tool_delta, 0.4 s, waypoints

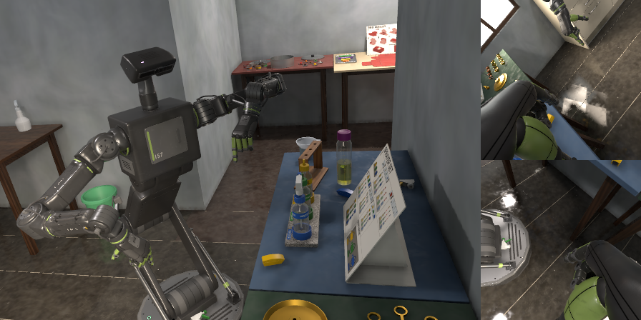R -424 762 1011, -41 87 27, 91 39 12, 72, tips 15 -12 123, 15 105 124, 6 44 74, -10 40 66, -22 39 59. L -53 562 1303, 0 100 0, 53 0 85, 64, tips 15 7 125, 15 -100 125, 6 -44 74, -10 -40 66, -22 -39 59. Base. Camera 1642, -5 41 91, 99 11 0

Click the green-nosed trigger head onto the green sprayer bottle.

R501498501500500500501t500500500i500500500m500500500r500500500l500500499 L503499499500500500499t500500500i500500500m500500500r500500500l500500500 B426439502
